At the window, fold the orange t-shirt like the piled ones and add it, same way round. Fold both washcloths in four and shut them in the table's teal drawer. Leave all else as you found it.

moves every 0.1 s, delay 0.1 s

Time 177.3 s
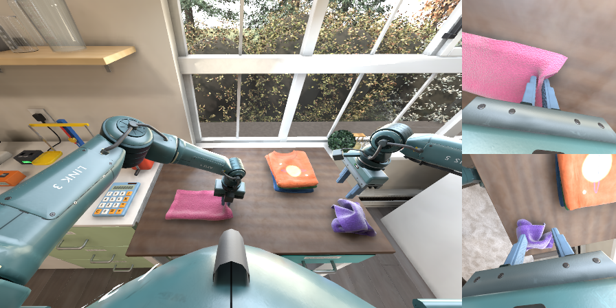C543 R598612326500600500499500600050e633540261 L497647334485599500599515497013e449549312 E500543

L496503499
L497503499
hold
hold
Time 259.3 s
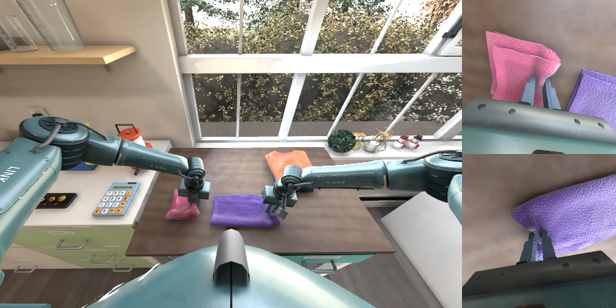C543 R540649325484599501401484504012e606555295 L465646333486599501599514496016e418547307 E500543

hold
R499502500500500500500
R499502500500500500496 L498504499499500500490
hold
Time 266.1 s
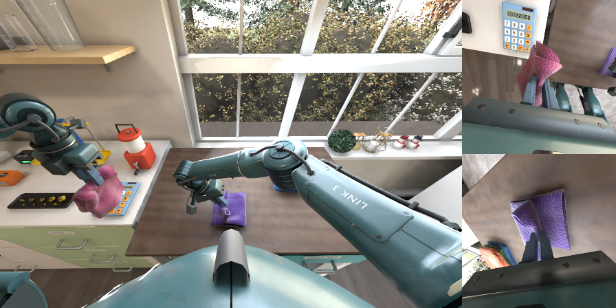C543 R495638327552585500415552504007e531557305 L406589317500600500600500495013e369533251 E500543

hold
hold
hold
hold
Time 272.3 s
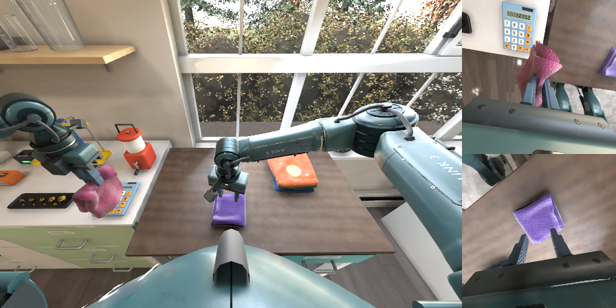C543 R502618322501600506404499529045e572541312 L406589317500600500600500495013e369533251 E500543

R538495489501507500500
R540495488501506501503
R543496487501506501500
R546497487502507501500
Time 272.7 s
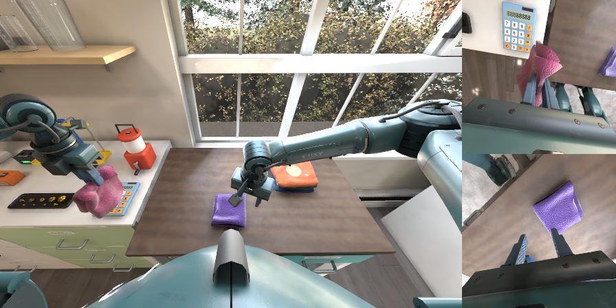C543 R521616316500600508408497540048e593537305 L406589317500600500600500495013e369533251 E500543

R547498486502507501500
R545499486501506500500
R528499491500504500500
R510500497500501500503
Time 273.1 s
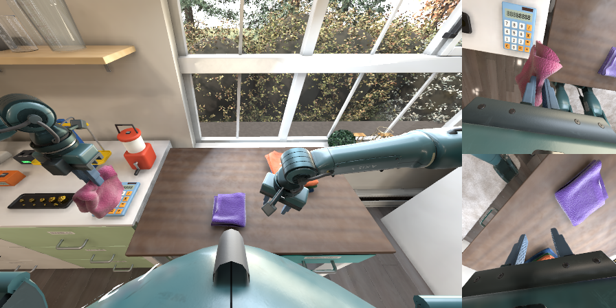C543 R538615311500599510412495547048e608537296 L406589317500600500600500495013e369533251 E500543

hold
hold
hold
hold
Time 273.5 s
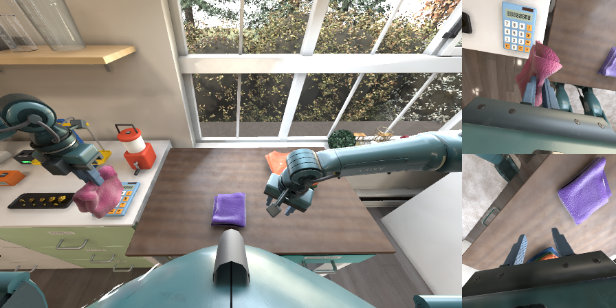C543 R539615311499599510412495547051e611537294 L406589317500600500600500495013e369533251 E500543

hold
hold
hold
hold
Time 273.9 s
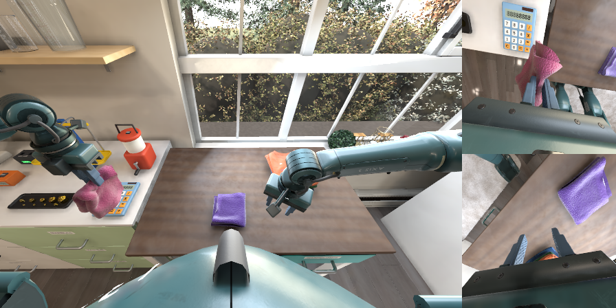C543 R539615311500599510412495547051e611537294 L406589317500600500600500495013e369533251 E500543

hold
hold
hold
hold
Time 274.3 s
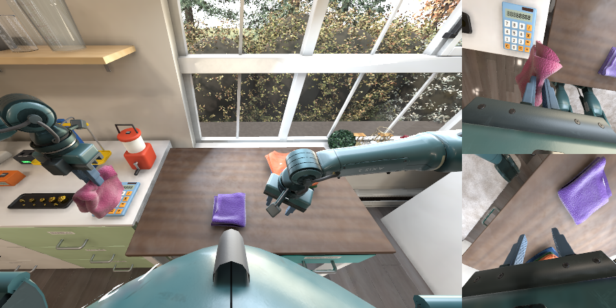C543 R539615311500599510412495547051e611537294 L406589317500600500600500495013e369533251 E500543

hold
B499499499
B495495496
B490490492
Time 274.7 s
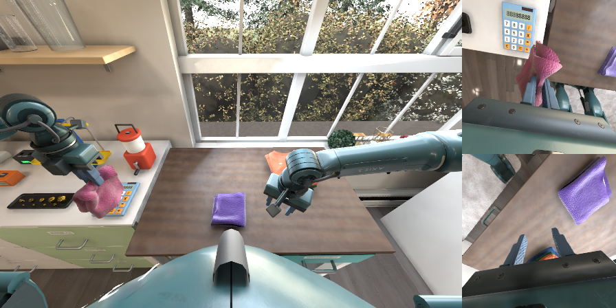C543 R539615311500599510412495547051e610537294 L406589317500600500600500495013e369533251 E500543

B484484487
B479480482
B474475478
B470472476
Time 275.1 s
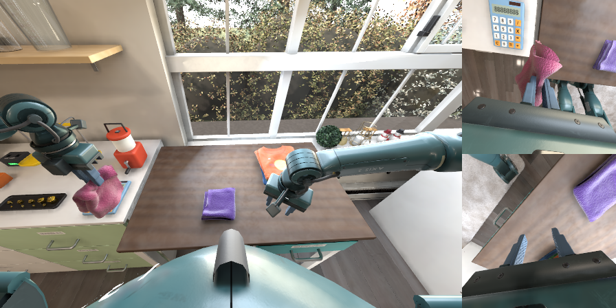C543 R539615311500599510412495547051e611537293 L406589317500600500600500495013e370533251 E500543

B467468473
B465467471
B463466470
B462465469
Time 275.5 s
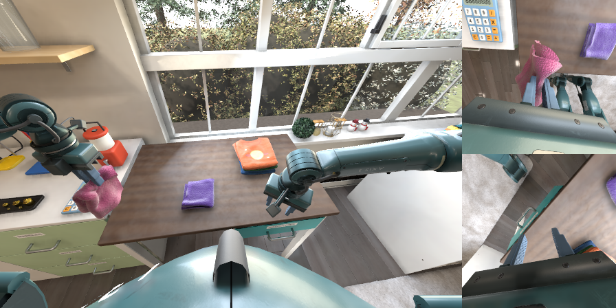C543 R539615311500599510412495547051e610537293 L406589317500600500600500495013e369533251 E500543

B463465469
B464466470
B467469472
B470471475
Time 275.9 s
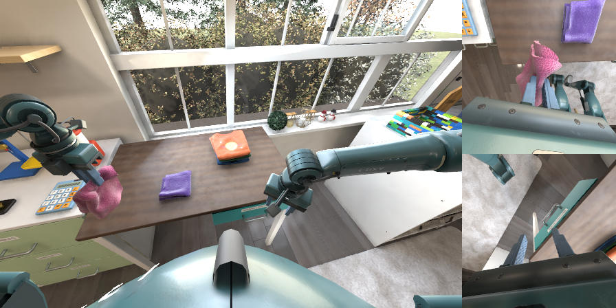C543 R539615311499599510412495547051e610537294 L406589317500600500600500496013e369533251 E500543

B474475478
B478479482
B483484486
B488489490
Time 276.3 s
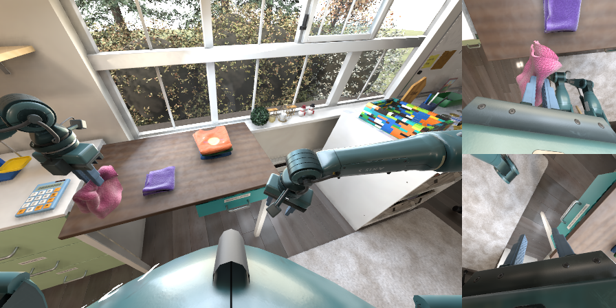C543 R539615311499599510412495547051e609537295 L406589317500600500600500496013e368533251 E500543

B494495495
hold
R499500501
hold
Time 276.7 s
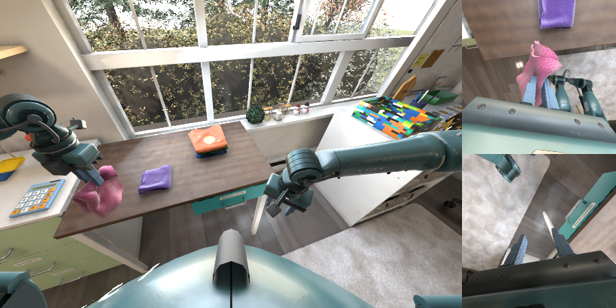C543 R539615311499599510412495547051e611537293 L406589317500600500600500496013e369533251 E500543

hold
hold
hold
hold
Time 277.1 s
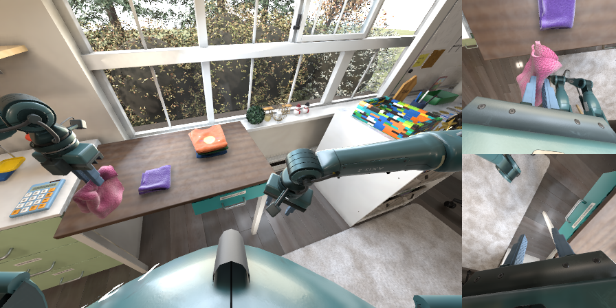C543 R539615311500599510412495547051e611537294 L406589317500600500600500496013e369533251 E500543

hold
hold
hold
hold
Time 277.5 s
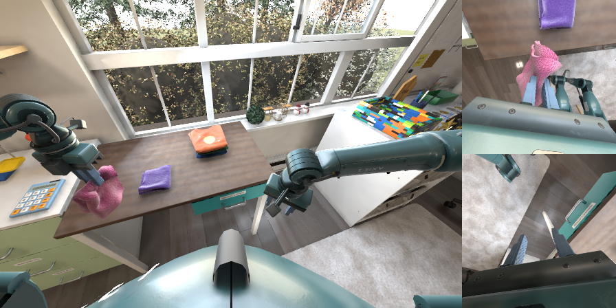C543 R539615311500599510412495547051e610537294 L406589317500600500600500496013e369533251 E500543

hold
hold
hold
hold
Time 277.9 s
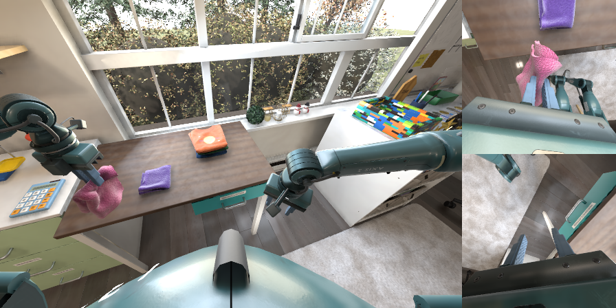C543 R539615311500599510412495547051e610537294 L406589317500600500600500496013e369533251 E500543

hold
R497506503501501503497
R494513506502502507500
R492517508502503510500
